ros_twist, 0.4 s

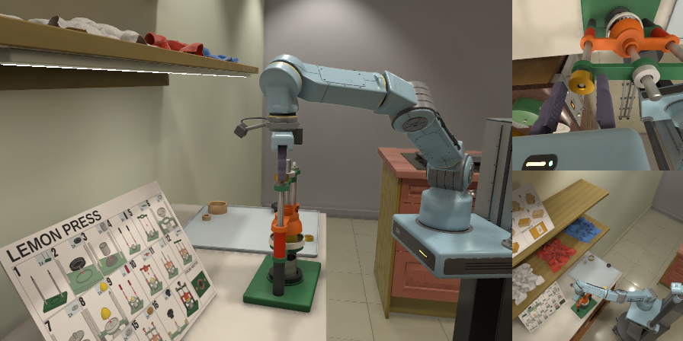R 623 324 304, -1 1 -100, -11 -99 -1, 41. Base. Camera 733 1178 495, -6 -97 -22, -100 6 1

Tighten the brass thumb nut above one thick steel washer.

twist: {linear: {x: 0.034, y: 0.011, z: 0.000}, angular: {x: 0.01, y: -0.02, z: 1.94}}
gripper: {position: 0.041}
cmd_vel: {linear: {x: 0.000, y: 0.000}, angular: {z: 0.000}}
